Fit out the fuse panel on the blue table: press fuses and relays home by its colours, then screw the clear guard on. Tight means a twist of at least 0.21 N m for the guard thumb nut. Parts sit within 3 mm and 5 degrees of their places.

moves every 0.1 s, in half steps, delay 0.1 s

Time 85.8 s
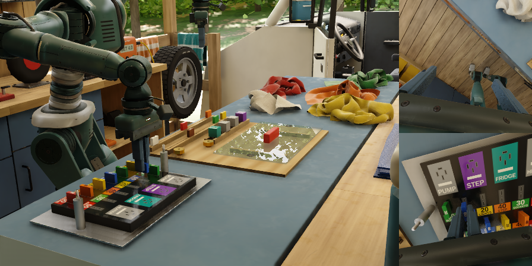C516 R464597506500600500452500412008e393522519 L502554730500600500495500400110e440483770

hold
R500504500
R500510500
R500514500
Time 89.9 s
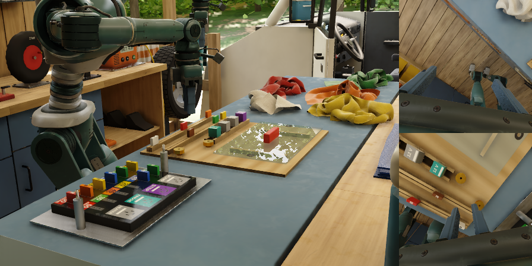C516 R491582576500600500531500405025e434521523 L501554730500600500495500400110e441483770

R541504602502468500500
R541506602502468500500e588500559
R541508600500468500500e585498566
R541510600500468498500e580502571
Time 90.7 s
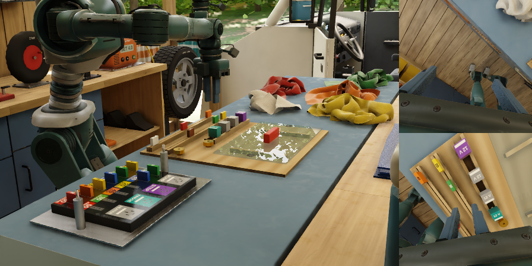C516 R507586618500600500571500430025e470522550 L501554730500600500495500400110e441483770

R537532593502468500500
R533538581502470500500
R523542557502476498500
R514538532500484498500
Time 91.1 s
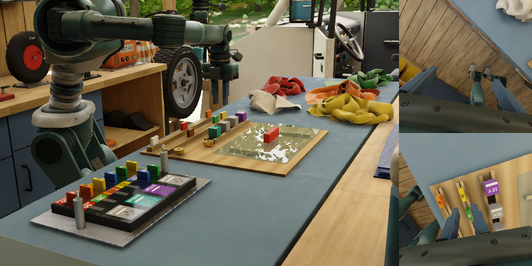C516 R514593637499600501585501447025e479526569 L502554730500600500495500400110e441483770

R506524511500492498500
hold
hold
hold
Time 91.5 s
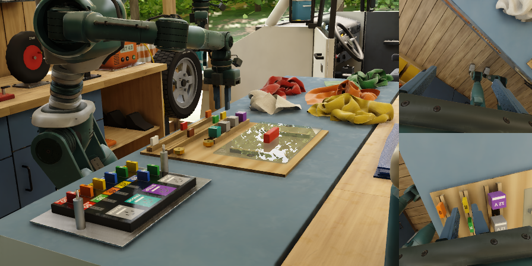C516 R516597639500600500588500452025e481529573 L501554730500600500495500400110e441483770

R500500500
hold
R500506500
R502516502500500502500
R502526502
R502530502
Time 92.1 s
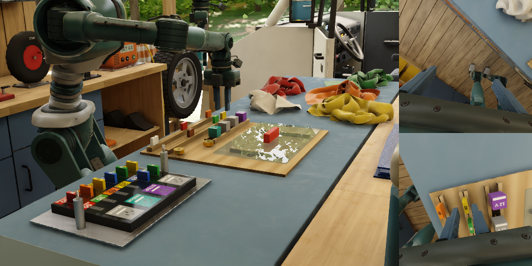C516 R516598639500600500588500452025e481529574 L501554730500600500495500400110e441483770

R500526500
R500514500
R500504500
hold
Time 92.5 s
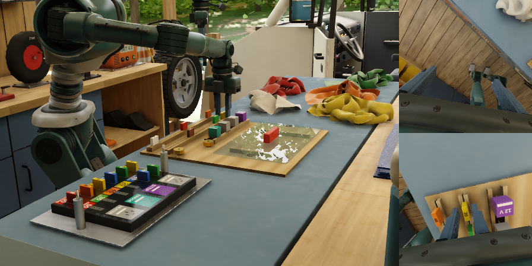C516 R516603640500600500588501452025e480532575 L501554730500600500495500400110e441483770

R500500500500500500475
hold
hold
hold
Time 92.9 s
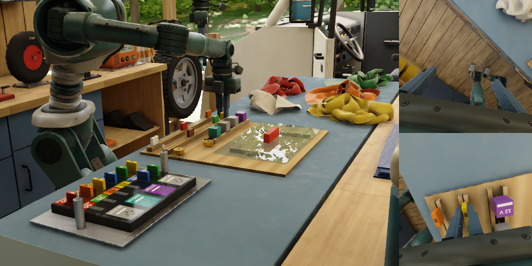C516 R516603640500600501588501452009e480532575 L501554730500600500495500400110e441483770

hold
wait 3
R500494500
R499476496500504500500
R496454491500508500500
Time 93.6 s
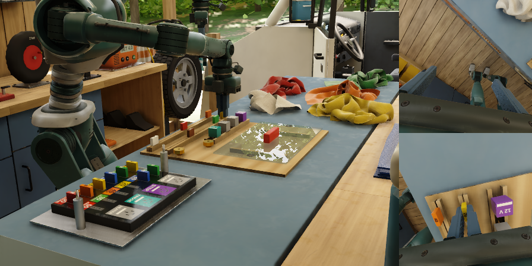C516 R516602640500600500588501452008e480532575 L502554730500600500495500400110e441483770

R485440464500516500500
R474438436500524500500
R464446413500530500500
R460456404500532502500
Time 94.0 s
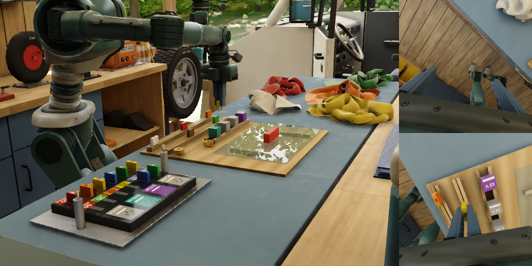C516 R512590630500600501580500440008e478526566 L502554730500600500495500400110e441483770

R457468398498532502500
R457474396498532500500e437480410
R456480394500532500500e428484418
R456482394500532500500e420490421
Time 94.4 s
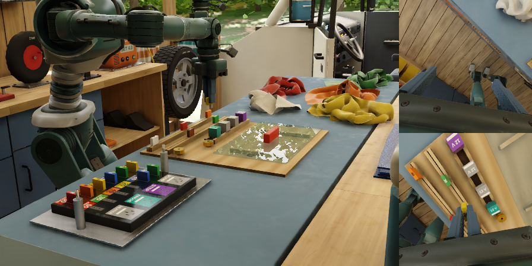C516 R504584609501600500564500423008e467522546 L502554730500600500495500400110e441483770

R456486394498532502500e416492428
R456488394498532502500
R456492392500530500500
R454494393500530500500
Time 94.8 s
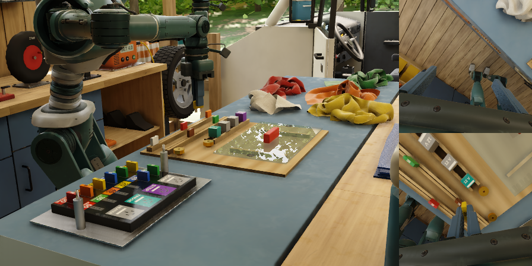C516 R495581586500600500545501411008e449520530 L502554730500600500495500400110e441483770

R454496393498532500500
R456498394498532500500
R456500394500532500500
R456500394500532502500
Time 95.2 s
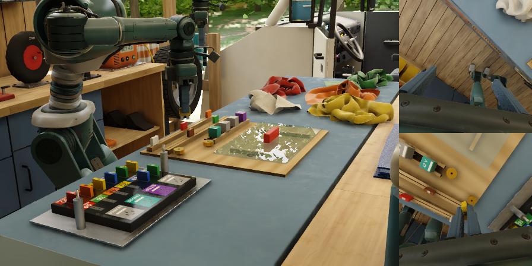C516 R486580564500600500523500403008e427521520 L502554730500600500495500400110e441483770

R456502392500532502500
R456506392498532500500
R454508395498530500500
R454510395498530500500
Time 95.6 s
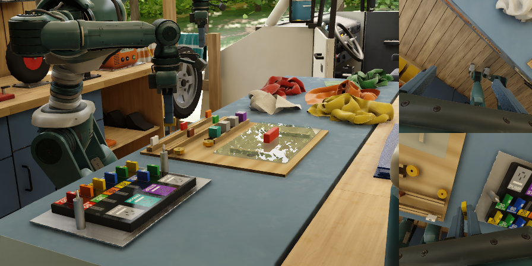C516 R477581541500600500500500400008e408522518 L502554730500600500495500400110e441483770

R456514394500532500500e438504505
R458518394500532500500e447508508 Le498504502
R457524396500532500500e457510510
R459528398498532498500
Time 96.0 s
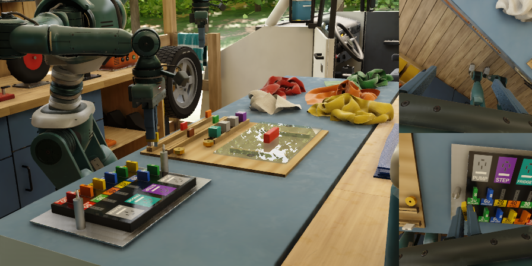C516 R468584519500600501477500403008e394522518 L502554730500600500495500400110e440483770

R460540406498530500500
R464548417500528500500
R475550442500524500500
R488544466498518500500
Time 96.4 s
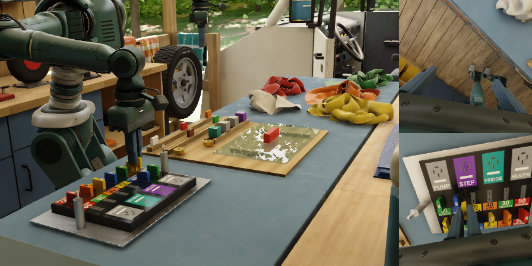C516 R461593500500600500457500410008e389523519 L502554730500600500495500400110e441483770

R496526489
hold
hold
hold
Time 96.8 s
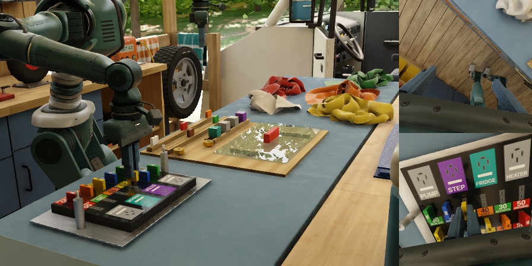C516 R460597497500600499452499412008e390522519 L502554730500600500495500400110e441483770

R500502500500502498500
R500506500
R500512500
R500516500
R500524500
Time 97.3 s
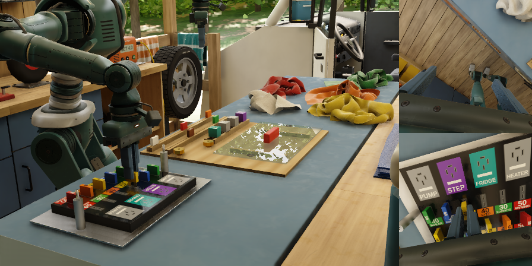C516 R460598497501600499451500413008e390522519 L501554730500600500495500400110e441483770

R500530502
R500534502
R498536500
R498536500
